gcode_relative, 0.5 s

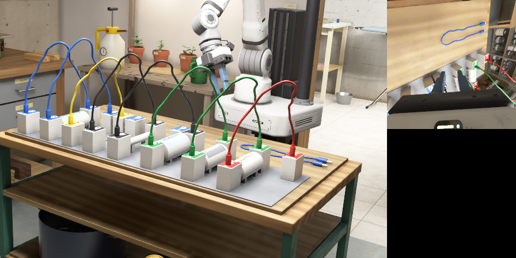R 505 191 1058, 13 49 -86, -3 87 49, 28. Base. Camera 1876 1263 1424, -73 -63 -28, -66 75 6

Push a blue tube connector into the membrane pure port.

G91 G1 X-19.5 Y63.8 Z-14.1 A-4.2 B-4.7 C18.8 S28.4
